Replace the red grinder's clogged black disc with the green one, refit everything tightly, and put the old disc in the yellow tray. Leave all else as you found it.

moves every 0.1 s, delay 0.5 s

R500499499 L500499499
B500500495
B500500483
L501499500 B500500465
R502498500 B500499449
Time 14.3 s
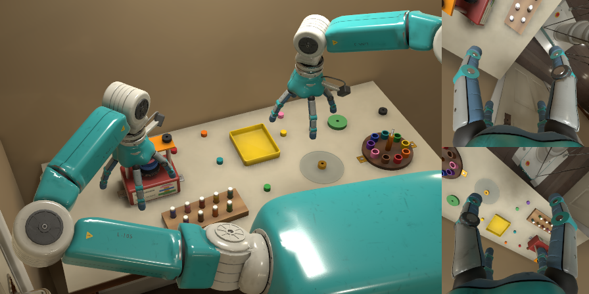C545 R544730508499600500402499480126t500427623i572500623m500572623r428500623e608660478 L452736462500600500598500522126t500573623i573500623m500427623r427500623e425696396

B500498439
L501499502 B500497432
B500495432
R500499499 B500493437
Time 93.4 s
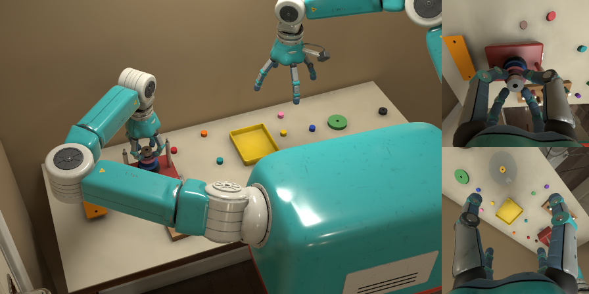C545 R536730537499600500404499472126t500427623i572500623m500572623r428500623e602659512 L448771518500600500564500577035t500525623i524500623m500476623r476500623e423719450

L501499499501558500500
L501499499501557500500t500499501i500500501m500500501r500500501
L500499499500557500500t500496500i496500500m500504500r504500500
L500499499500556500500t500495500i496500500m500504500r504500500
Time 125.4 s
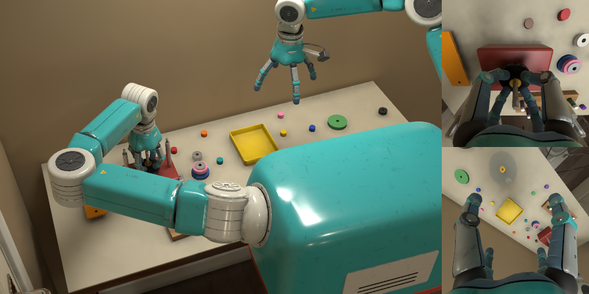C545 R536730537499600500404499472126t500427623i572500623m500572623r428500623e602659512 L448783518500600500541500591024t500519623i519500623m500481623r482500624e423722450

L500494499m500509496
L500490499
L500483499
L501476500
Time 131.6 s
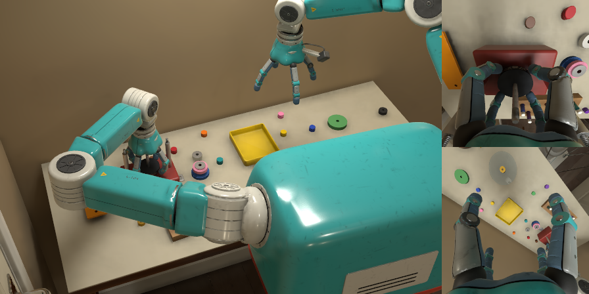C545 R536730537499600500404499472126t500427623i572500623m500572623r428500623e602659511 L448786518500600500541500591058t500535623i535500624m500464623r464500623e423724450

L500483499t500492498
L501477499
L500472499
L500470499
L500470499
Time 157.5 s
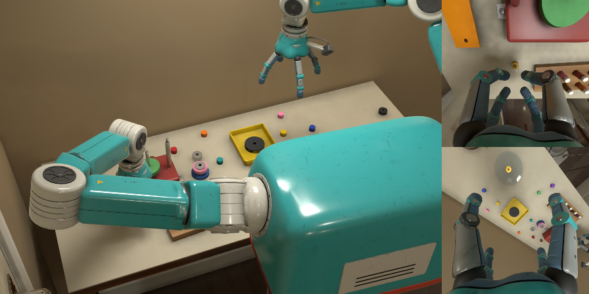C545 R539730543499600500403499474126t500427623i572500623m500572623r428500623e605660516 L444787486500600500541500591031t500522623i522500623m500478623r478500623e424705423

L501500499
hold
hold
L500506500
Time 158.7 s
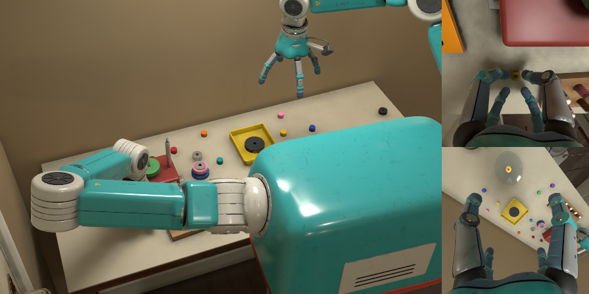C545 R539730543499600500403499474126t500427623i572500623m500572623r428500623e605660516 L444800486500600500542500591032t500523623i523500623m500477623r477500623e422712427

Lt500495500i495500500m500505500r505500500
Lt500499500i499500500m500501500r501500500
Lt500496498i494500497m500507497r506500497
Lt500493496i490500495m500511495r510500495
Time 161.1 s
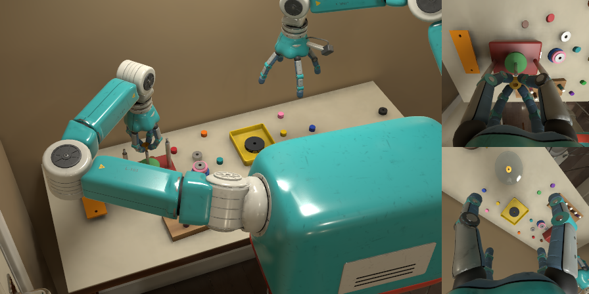C545 R539730543499600500403499474126t500427623i572500623m500572623r428500623e605660516 L448766518500600500541500591015t500514622i514500623m500485623r486500622e422716450

hold
L500499499
L500500499
L500502499
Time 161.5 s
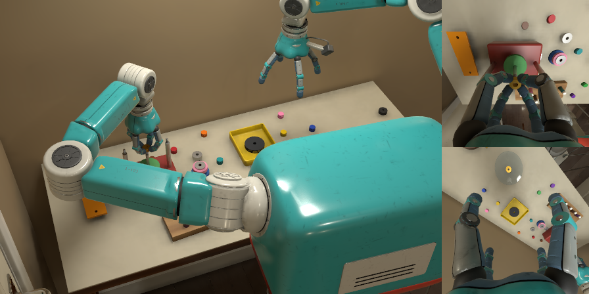C545 R539730543499600500403499474126t500427623i572500623m500572623r428500623e605660516 L448768518500600500541500591015t500514622i514500623m500485623r486500622e422717450

L500504499500500501500
L500504500
L500502500
hold
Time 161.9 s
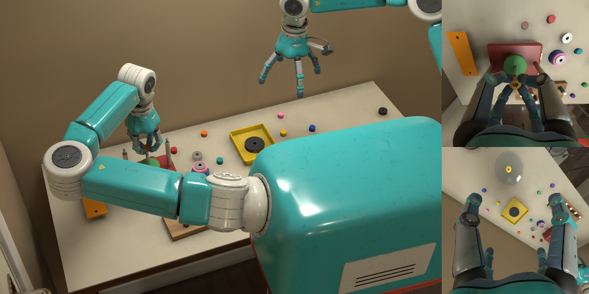C545 R539730543499600500403499474126t500427623i572500623m500572623r428500623e605660516 L448768518500600500541500591015t500514622i514500623m500485623r486500622e422717450

hold
hold
L501504499
L500510499
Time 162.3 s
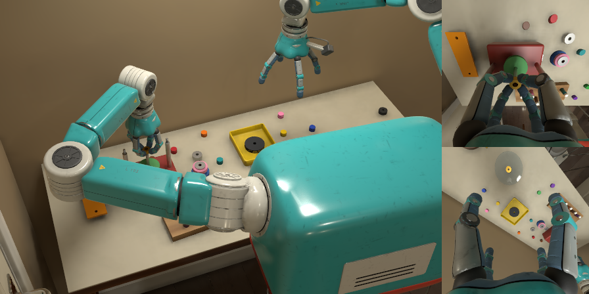C545 R539730543499600500403499474126t500427623i572500623m500572623r428500623e605660516 L448770518499600500541500591015t500514622i514500622m500485623r486500622e422718450

L500516499
L500519499t500495498i491501496r508501497
L501518499
L501515499
L500510500501500499500
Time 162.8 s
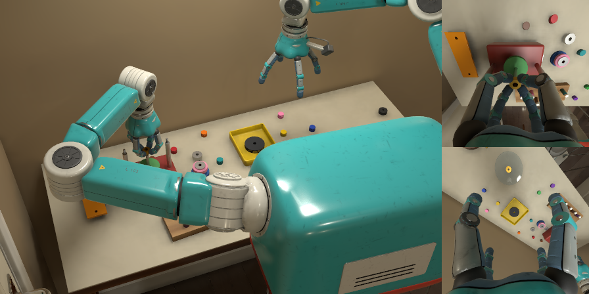C545 R539730543499600500403499474126t500427623i572500623m500572623r428500623e605660516 L448772518499600500541500591015t500514622i514500623m500485623r486500622e422719450

L500506500t500496498i494500497m500507497r506500497
L500502499t500499499i498500499m500502499r502500499
L501501499t500501500i501500500m500499500r499500500
Lt500502500i502500500m500498500r498500500
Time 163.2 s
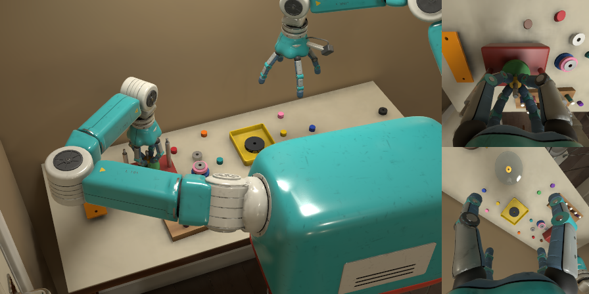C545 R539730543499600500403499474126t500427623i572500623m500572623r428500623e605660516 L448780518499600500541501591015t500514623i514500622m500485623r485500623e422722451

Lt500503500i503500500m500497500r497500500
Lt500504500i504500500m500496500r496500500
Lm500497500
Li503500500
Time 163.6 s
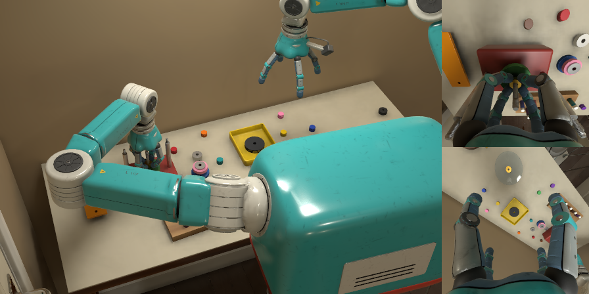C545 R539730543499600500403499474126t500427623i572500623m500572623r428500623e605660516 L448783518500600500541500591016t500515623i515500623m500485623r485500623e422723450

Lt500502500m500499500
L500497500m500499500r499500500
L500494500
L500490499
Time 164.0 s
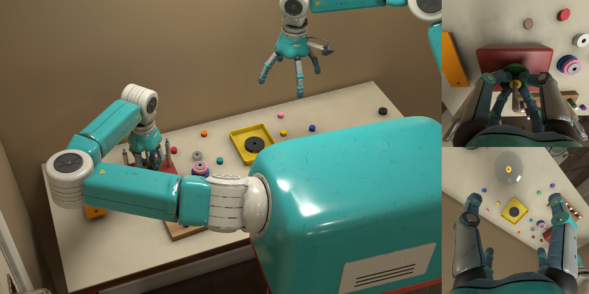C545 R539730543499600500403499474126t500427623i572500623m500572623r428500623e605660516 L448783518500600500541500591023t500518623i518500623m500482623r482500623e422723450

L500483499
L501473499
L503459500
L506448501499500501500
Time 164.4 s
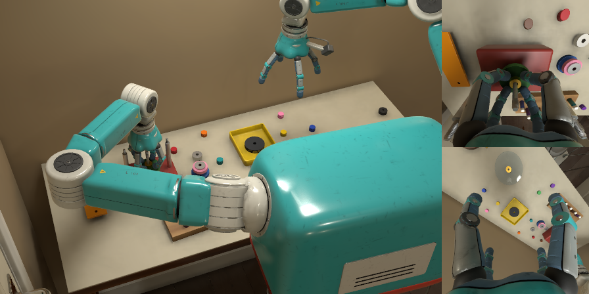C545 R539730543499600500403499474126t500427623i572500623m500572623r428500623e605660516 L448782518500600500541500591027t500521623i520500623m500480623r480500623e422723450

L512446504
L520452506
L529473509
L536497512
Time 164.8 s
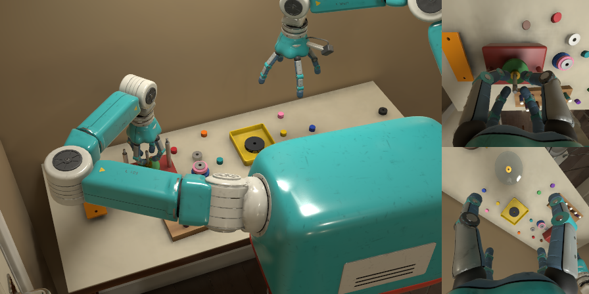C545 R539730543499600500403499474126t500427623i572500623m500572623r428500623e605660516 L448771518500600501541499591028t500521623i520500623m500480623r480500623e422719450

L539521513
L539537513
L536548511
L530551509t500505500i505500500m500495500r495500500
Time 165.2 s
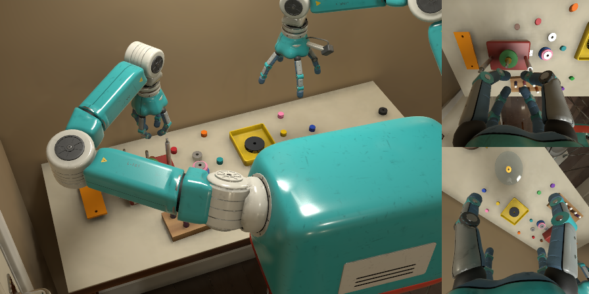C545 R539730543499600500403499474126t500427623i572500623m500572623r428500623e605660516 L457752521500600500541500591028t500521623i520500623m500480623r480500623e424714458

L523550507t500513500i514500500m500486500r487500500
L517546505t500516500i517500500m500483500r483500500e508523510
L510536503
L505523501i508500500
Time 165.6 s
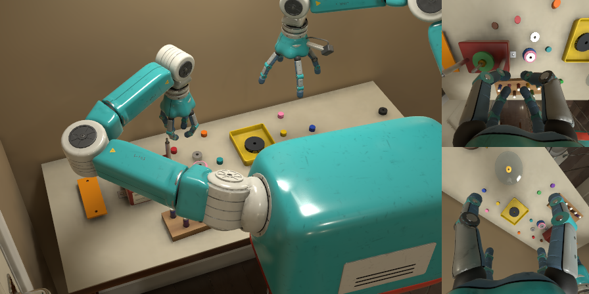C545 R539730543499600500403499474126t500427623i572500623m500572623r428500623e605660516 L473767527499600499541501591028t500521623i520500623m500480623r480500623e429723471

L502514499
L500509499t500501500
L500505499
L500502499
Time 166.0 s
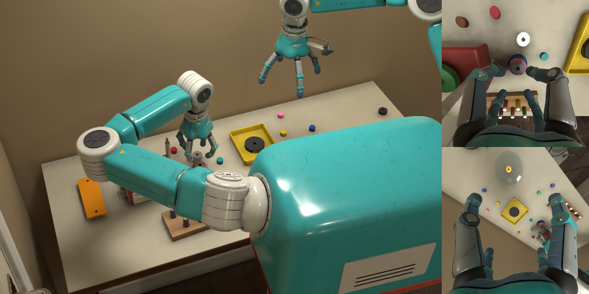C545 R539730543499600500403499474126t500427623i572500623m500572623r428500623e605660516 L481788530499600499541501591059t500537623i536500623m500464623r464500623e433733476

hold
hold
hold
L500505500501500499500
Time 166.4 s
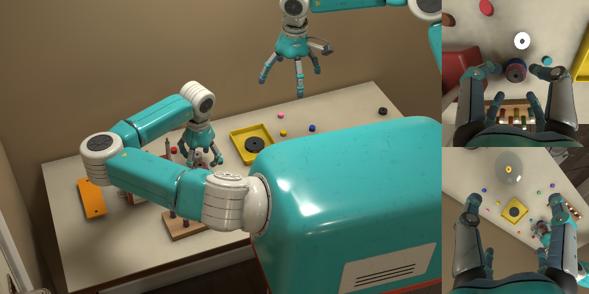C545 R539730543499600500403499474126t500427623i572500623m500572623r428500623e605660516 L481792530499600500541501591062t500538623i538500623m500462623r462500623e433736476

L500512500
L500518499
L501519500
L501516500
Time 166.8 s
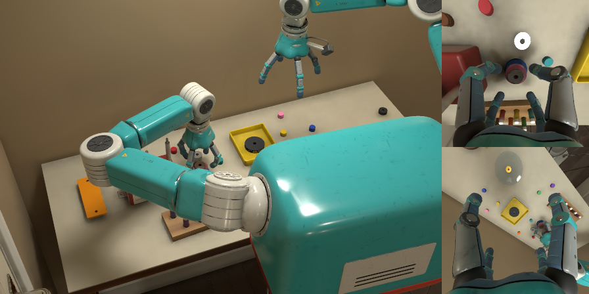C545 R539730543499600500403499474126t500427623i572500623m500572623r428500623e605660516 L481793530499600500541501591062t500538623i538500623m500462623r462500623e433736476

L500510499t500496500i496500500m500504500r504500500
L500505499m500505500r505500500
L500503500t500495500i496500500
Lt500495500i496500500m500505500r505500500
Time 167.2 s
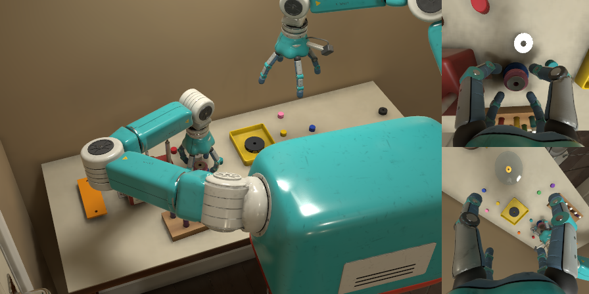C545 R539730543499600500403499474126t500427623i572500623m500572623r428500623e605660516 L481800530500600500541500591062t500538623i538500623m500462623r462500623e434740475

L500499499t500495500i496500500m500505500r505500500
Lt500496500i496500500m500505500r505500500
Lt500499500i499500500m500501500r501500500
Lt500496499i495500499m500505498r506500498
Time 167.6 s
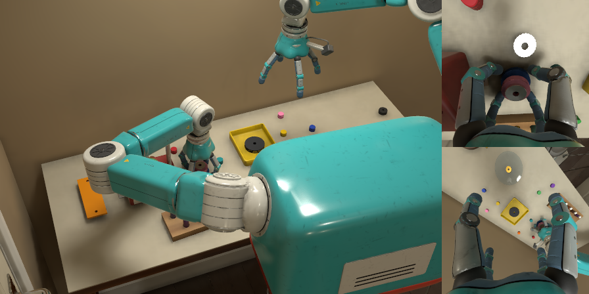C545 R539730543499600500403499474126t500427623i572500623m500572623r428500623e605660516 L481804530500600500541500591055t500534623i535500623m500466623r466500623e434742475

Lt500492497i490500497m500511496r511500496
Lt500491497i488500496m500513496r513500496
hold
hold
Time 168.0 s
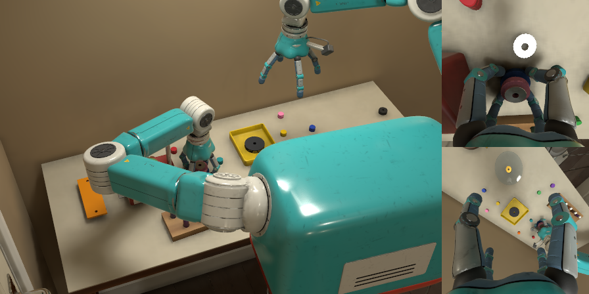C545 R539730543499600500403499474126t500427623i572500623m500572623r428500623e605660516 L481804530500600500541500591048t500531623i531500623m500469623r469500623e434742475

L501494499
L500489499
L500480500
L500470500
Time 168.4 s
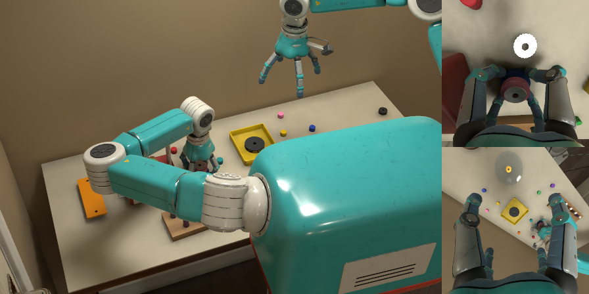C545 R539730543499600500403499474126t500427623i572500623m500572623r428500623e605660516 L481804530500600500541500591045t500529623i529500622m500471622r471500622e434742475

L501459499
L501451499
L500448499
L498448498499501501500
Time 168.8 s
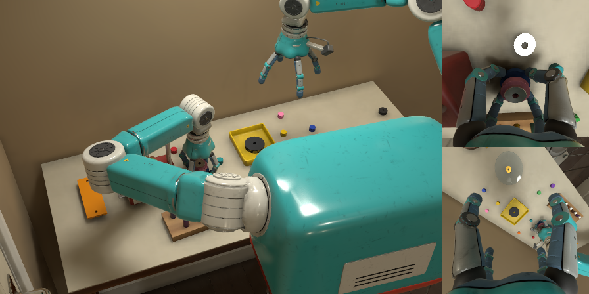C545 R539730543499600500403499474126t500427623i572500623m500572623r428500623e605660516 L481800530500600500541500591045t500529623i529500622m500471622r471500623e433740475

L493449497
L486452495500500500500
L475459490
L466468486
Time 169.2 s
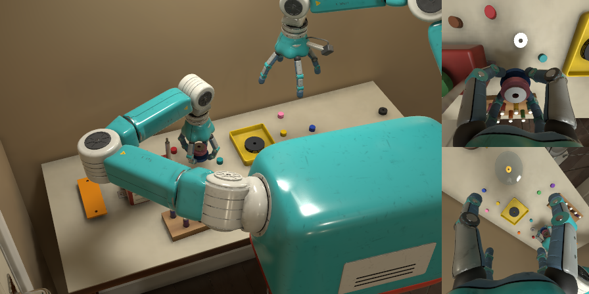C545 R539730543499600500403499474126t500427623i572500623m500572623r428500623e605660516 L481780530500600501541499591045t500529623i529500622m500471622r471500623e432730476

L459481485
L455493484
L456506483
L461516485
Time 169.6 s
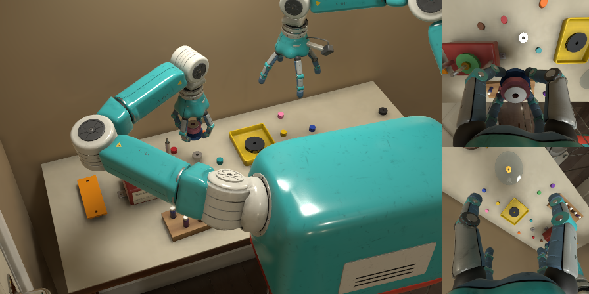C545 R539730543499600500403499474126t500427623i572500623m500572623r428500623e605660516 L475760527500600500542500591045t500529623i529500622m500471622r471500623e430720472

L473520489
L485519494
L494515498
L499510499
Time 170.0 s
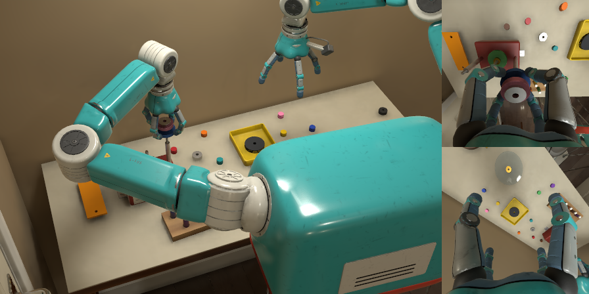C545 R539730543499600500403499474126t500427623i572500623m500572623r428500623e605660516 L456757521500600500542500591045t500529623i529500622m500471622r471500623e424716457

L501505499
L501502499
hold
hold
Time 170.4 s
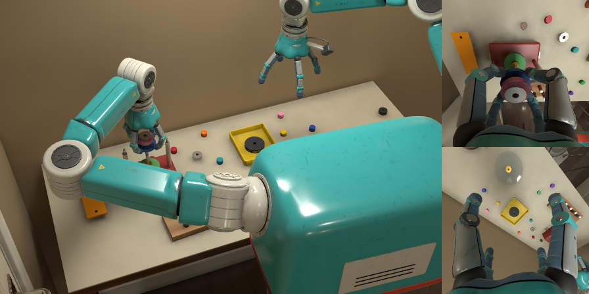C545 R539730543499600500403499474126t500427623i572500623m500572623r428500623e605660516 L448766518500600500542500591045t500529623i529500622m500471622r471500623e422717450

hold
L500499500
L501501499
L501502499
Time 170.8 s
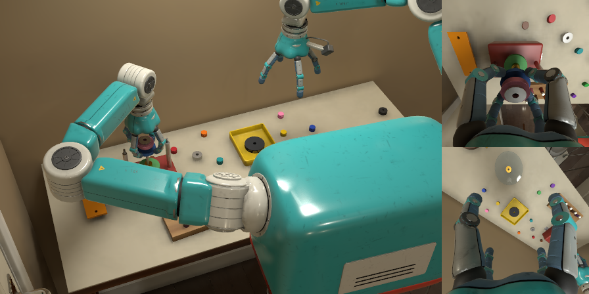C545 R539730543499600500403499474126t500427623i572500623m500572623r428500623e605660516 L448768518500600500542500591045t500529623i529500622m500471622r471500623e422718450

L500503499
L500504499
hold
hold
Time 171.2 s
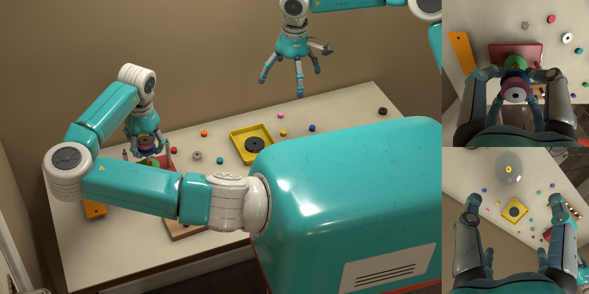C545 R539730543499600500403499474126t500427623i572500623m500572623r428500623e605660516 L448768518500600500542500591045t500529623i529500622m500471622r471500623e422718450

Li490501497r511501496
Li490501497r511501496
L500499499i490501497r511501496
L500504500i490501497r511501496
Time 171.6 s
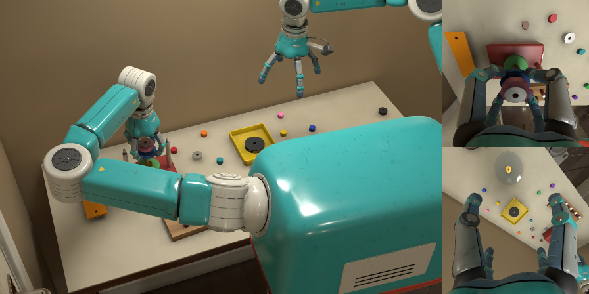C545 R539730543499600500403499474126t500427623i572500623m500572623r428500623e605660516 L448770518500600500542500591045t500529623i529500622m500471622r471500623e422719450

L500510500i490501497r511501496
L501515499i490501497r511501497
L501517499i490501497r511501497
L500514499i490501497r511501497
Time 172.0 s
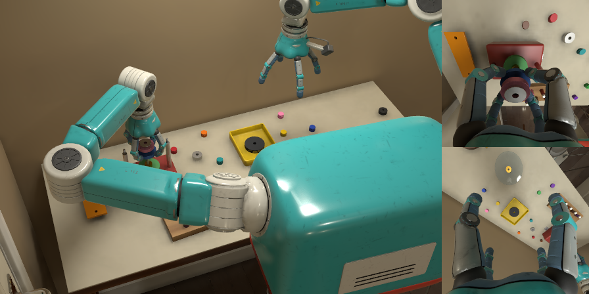C545 R539730543499600500403499474126t500427623i572500623m500572623r428500623e605660516 L448770518500600500542500591045t500529623i529500622m500471622r471500622e422719450

L500510499t500493498i492501498m500509498r509501498
L501506499t500497499i497500499m500504499r503500499
L501503499t500501500i501500500m500499500r499500500
Lt500502500i502500500m500498500r498500500
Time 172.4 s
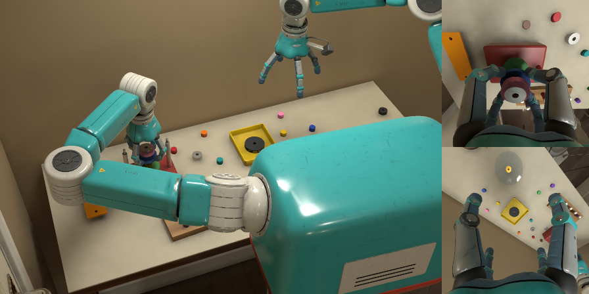C545 R539730543499600500403499474126t500427623i572500623m500572623r428500623e605660516 L448777518500600500542500591045t500529623i529500622m500471622r471500622e422722450

Lt500503500i503500500m500497500r497500500
Lt500503500i503500500m500497500r497500500
Lt500503500
Li502500500m500498500r498500500
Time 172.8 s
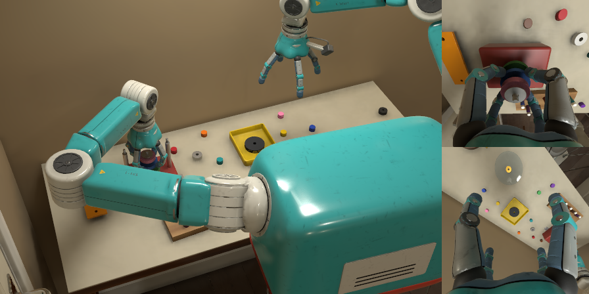C545 R539730543499600500403499474126t500427623i572500623m500572623r428500623e605660516 L448780518500600500542500591048t500531623i531500622m500469623r469500623e422723450

Lt500502500m500498500r498500500
L500497500i502500500
L500495500
L500491499
L500485499
L501477499t500497500i498500500m500503500r503500500e500488500
L502465501500496500500t500489500i489500500m500510500r510500500
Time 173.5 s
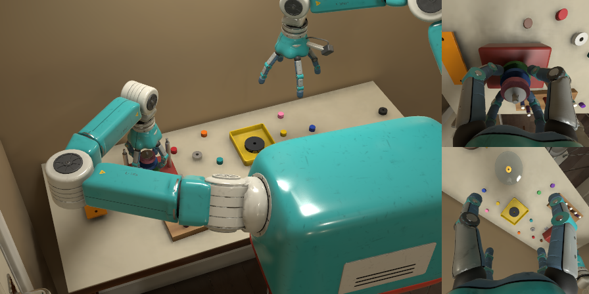C545 R539730543499600500403499474126t500427623i572500623m500572623r428500623e605660516 L448780517500600500542500591056t500535623i534500623m500466623r465500623e422723450

L504456503500491500500t500497500i496500500m500505500r505500500
L511455509500482500500t500499500i499500500m500501500r501500500
L519462516500472500500t500496500i496500500m500504500r504500500
L528481524499461500500t500496500i496500500
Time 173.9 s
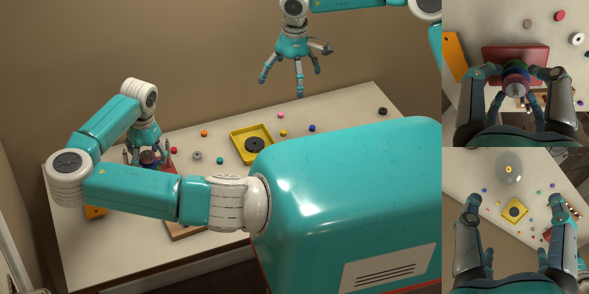C545 R539730543499600500403499474126t500427623i572500623m500572623r428500623e605659516 L448776518500600500542500591057t500536623i536500623m500465623r465500623e422720450

L535502530499453500500t500496500
L537520533500450500500t500499500i499500500m500501500r501500500
L536531531500451500500t500496499i494500499m500506498r506500498
L533539528500459500500t500499500i499500500m500501500r501500500
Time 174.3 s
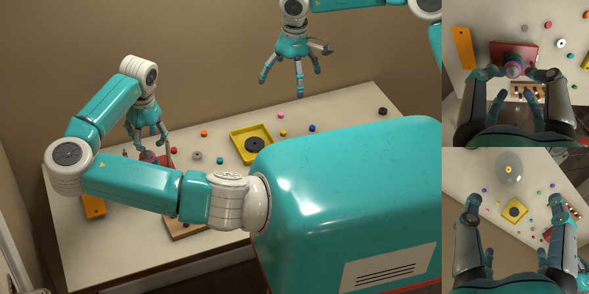C545 R539730543500600500403499474126t500427623i572500623m500572623r428500623e604659516 L451758521500600501522499597047t500531623i531500623m500470623r470500623e424715456

L529544525500468500500t500496499i495500499m500506498r506500498
L522545518501479500500t500500501i500500501m500500501r500500501
L514542511501488500500t500501501m500498501r498500501
L507533505m500497501r497500501
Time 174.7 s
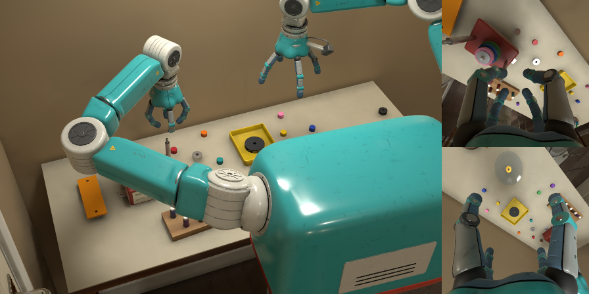C545 R539730543499600500403499474126t500427623i572500623m500572623r428500623e604659516 L466762534500600500456500590038t500526623i527500623m500474623r474500623e431721474

L503523501t500501500i501500500
L500514499
L500508499
L500504499
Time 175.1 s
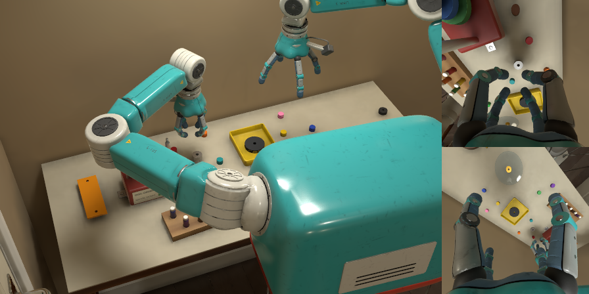C545 R539730543499600500403499474126t500427623i572500623m500572623r428500623e604659516 L477781544500600500423500564032t500523623i523500623m500478622r478500622e438732484

L501502499
hold
L500499499
hold
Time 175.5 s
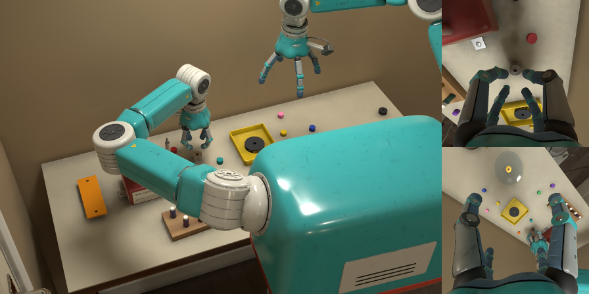C545 R539730543499600500403499474126t500427623i572500623m500572623r428500623e605659516 L478791545500600500422500562036t500525623i525500623m500475623r475500623e439736484

hold
L500505499
L500513499
L501519499
